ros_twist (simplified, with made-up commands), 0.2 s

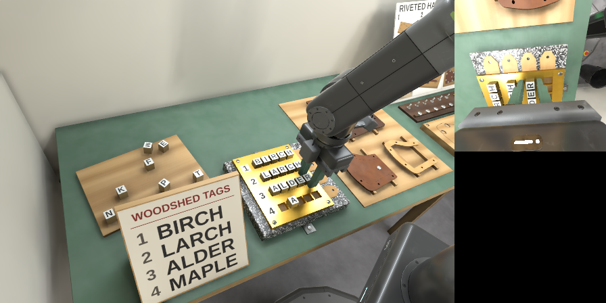R 377 -78 52, 0 0 -100, -90 43 0, 27. Base. Camera 300 381 554, 37 -57 -74, -76 -64 10

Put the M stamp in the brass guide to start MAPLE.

twist: {linear: {x: 0.000, y: 0.000, z: 0.000}, angular: {x: 0.00, y: 0.00, z: 0.00}}
gripper: {position: 0.032}
cmd_vel: {linear: {x: 0.000, y: 0.000}, angular: {z: 0.00}}
